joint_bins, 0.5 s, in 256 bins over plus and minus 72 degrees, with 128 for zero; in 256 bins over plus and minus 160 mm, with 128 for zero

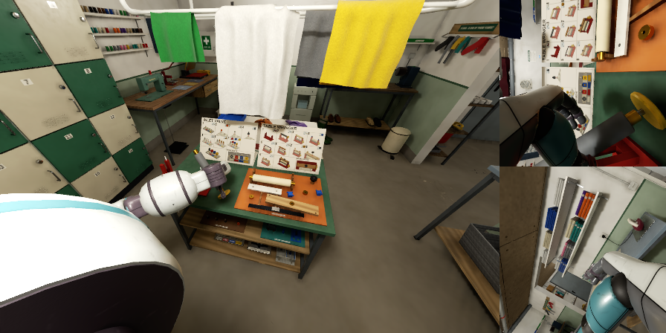R joints -29 20 50 136 52 -12 87, 397 -562 411, 91 39 15, 39 -92 3, 119, tips 21 -14 152, 30 130 154, 6 130 155. L joints 4 56 -2 116 -3 -73 12, 556 619 153, 1 77 -64, -100 0 -1, 62, tips 21 -17 153, 30 -99 155, 6 -99 154. Torso joints 540. Base. Head 37 39. Camera 134 52 749, 62 47 -63, 61 -79 0

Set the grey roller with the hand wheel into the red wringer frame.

128 128 128 128 128 128 128 255 128 128 128 128 128 128 128 128 128 125 129 129 123 128 135 129 76 128 116 128 128 139 128 128 138 128 128 128 128 128 128 128
